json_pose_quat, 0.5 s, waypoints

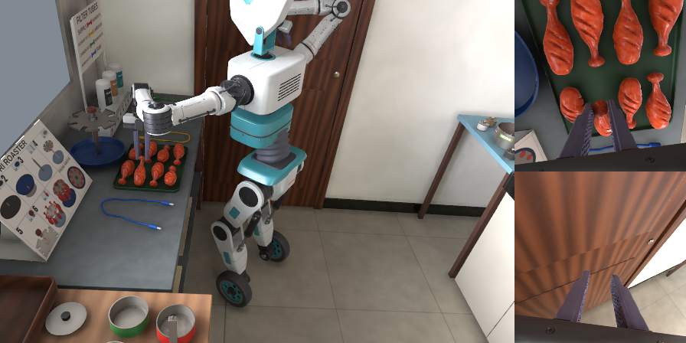R 219 -446 1199, 5 -70 -71, -100 -6 0, 36. L 314 434 900, -12 18 -98, -83 -56 0, 24. Base. Camera -715 1309 1793, 41 -71 -58, -83 -55 10
{"right": {"position": [0.219, -0.446, 1.199], "rotation": [0.260, 0.672, -0.634, 0.280], "gripper": 0.036}, "left": {"position": [0.314, 0.434, 0.900], "rotation": [0.051, -0.879, 0.465, 0.094], "gripper": 0.024}, "base": [0.000, 0.000, 0.000]}

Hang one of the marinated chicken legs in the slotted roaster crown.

{"left": {"position": [0.305, 0.446, 0.938], "rotation": [-0.078, -0.872, 0.459, -0.151], "gripper": 0.022}}
